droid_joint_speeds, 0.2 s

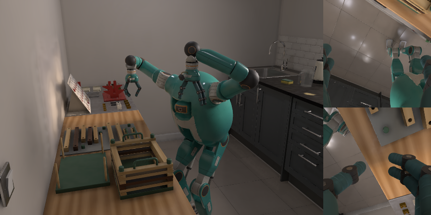R joints 126 124 -75 139 122 -101 94, 266 -356 1036, -1 0 -100, 67 -74 -1, 33, tips 0 -25 145, 12 25 147, -12 25 147. L joints 140 92 -77 103 -58 115 -41, 399 313 1169, 0 0 -100, 0 -100 0, 126, tips 0 75 145, 12 -74 147, -12 -74 147. Torso joints 411. Base. Camera 1363 1203 1552, -63 -72 -31, -75 66 -2

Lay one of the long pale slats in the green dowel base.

[0.00, 0.00, 0.00, 0.00, 0.00, 0.00, 0.00, 0.74, 0.000, 0.000, 0.000, 0.000, 0.000, 0.000, 0.000, 0.000, 0.000, 0.00, 0.00, 0.00, 0.00, 0.00, 0.00, 0.00, 0.00, 0.000, 0.000, 0.000, 0.000, 0.000, 0.000, 0.000, 0.000, 0.000, 0.000, 0.025, -0.030, 0.55]
